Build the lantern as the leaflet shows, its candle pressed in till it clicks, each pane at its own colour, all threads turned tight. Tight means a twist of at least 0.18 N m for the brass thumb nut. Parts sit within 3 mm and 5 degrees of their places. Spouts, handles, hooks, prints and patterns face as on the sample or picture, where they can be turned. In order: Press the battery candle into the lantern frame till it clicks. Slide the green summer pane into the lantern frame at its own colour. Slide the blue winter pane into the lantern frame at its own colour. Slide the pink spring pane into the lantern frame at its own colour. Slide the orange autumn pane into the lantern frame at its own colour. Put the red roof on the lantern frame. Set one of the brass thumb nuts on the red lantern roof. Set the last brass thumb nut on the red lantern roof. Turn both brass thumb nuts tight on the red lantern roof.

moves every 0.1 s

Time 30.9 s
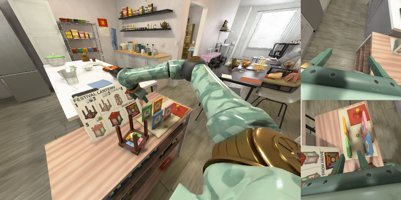C533 R487589381536583544573505432038e538528343 L361572229453574547571500571110e393556135 E455533

R510521521509505494500
R506515513506503497500
R503507506
R501502501
hold
hold
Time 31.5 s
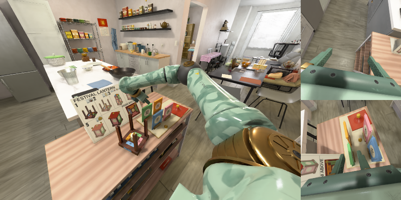C533 R490595386541578548570507429038e535532343 L361573229453574547571500571110e393556134 E455533

hold
hold
R502505503500500499496
R503512508500500499491
R503520512
R503525512500499500500
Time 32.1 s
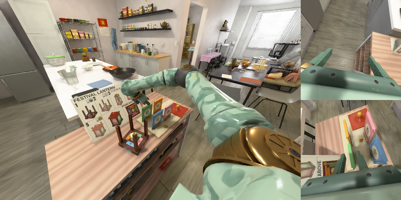C533 R490601390542577548570506429029e534535343 L361573229453574547571500571110e393556134 E455533

R502525508
R501521504
R500515501
R500509500
R500504500
